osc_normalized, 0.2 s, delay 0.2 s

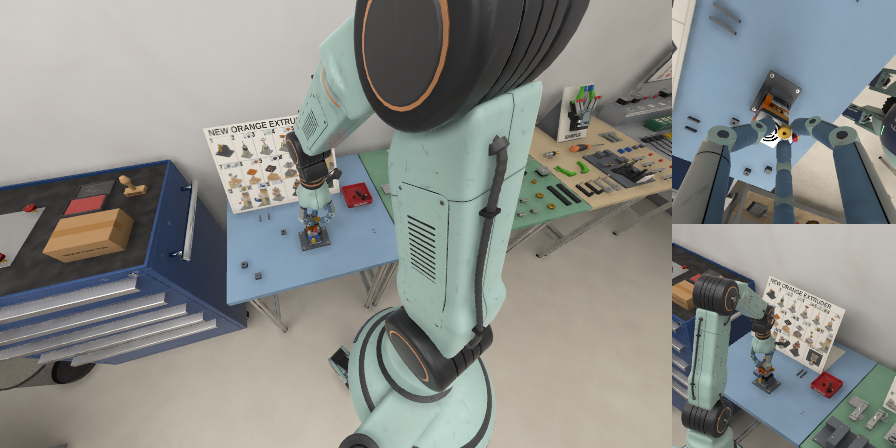R 375 -45 141, 1 0 -100, -92 38 -1, 22, tips 0 -20 147, 16 9 146, -17 9 147. Base. Camera 28 164 678, 45 -36 -82, -63 -77 0

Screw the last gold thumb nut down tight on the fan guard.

[0.000, 0.000, 0.000, 0.000, 0.000, 0.000, 0.70, 0.000, 0.019, 0.000, -0.011, -0.005, 0.003, 0.015, -0.009, 0.000, 0.000, 0.000, 0.000]
